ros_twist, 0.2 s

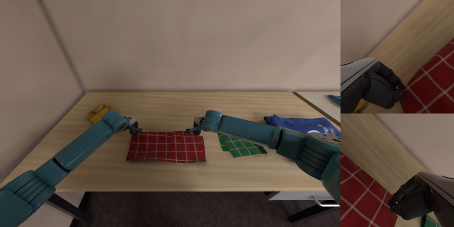R 618 -141 826, 4 -1 -100, 100 0 4, 0, tips 14 44 123, 22 52 126, 3 50 125. L 618 186 826, 4 0 -100, -100 0 -4, 0, tips 15 -45 121, 22 -57 125, 4 -55 123. Base. Head 0 40. Camera 165 0 1342, 77 0 -64, 0 -100 0

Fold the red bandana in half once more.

right_twist: {linear: {x: 0.019, y: 0.002, z: -0.009}, angular: {x: 0.02, y: 0.10, z: 0.00}}
right_gripper: {position: 0.000}
right_thumb: {thumb_x: 0.000, thumb_y: -0.034, thumb_z: 0.005}
right_index: {index_x: 0.002, index_y: 0.029, index_z: 0.006}
right_middle: {middle_x: -0.002, middle_y: 0.027, middle_z: 0.003}
left_twist: {linear: {x: 0.000, y: 0.000, z: 0.000}, angular: {x: 0.00, y: 0.00, z: 0.00}}
left_gripper: {position: 0.000}
left_thumb: {thumb_x: 0.000, thumb_y: 0.000, thumb_z: 0.000}
left_index: {index_x: 0.000, index_y: 0.000, index_z: 0.000}
left_middle: {middle_x: 0.000, middle_y: 0.000, middle_z: 0.000}
cmd_vel: {linear: {x: 0.000, y: 0.000}, angular: {z: 0.00}}
head: {pan: 0.00, tilt: 0.00}
